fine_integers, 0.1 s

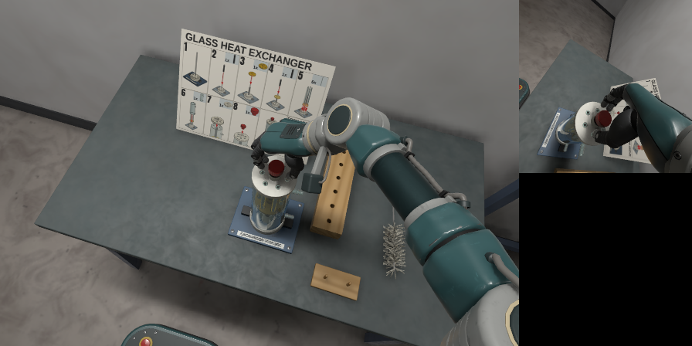R 531 -201 314, -1 -1 -100, 22 98 -1, 44, tips 15 17 124, 23 76 125, 7 76 126, -10 40 66, -21 39 59. Base. Camera 205 -235 918, 45 9 -89, 28 -96 4
53071,-20102,31418,-3476,-31137,104,4414,1526,1708,12441,2350,7632,12531,664,7614,12554,-960,4018,6618,-2097,3923,5928,0,0,0

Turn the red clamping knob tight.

53153,-20208,31326,3178,-31191,24,4442,1521,1724,12440,2349,7636,12529,663,7618,12551,-965,4026,6552,-2070,3928,5920,7,-5,-2
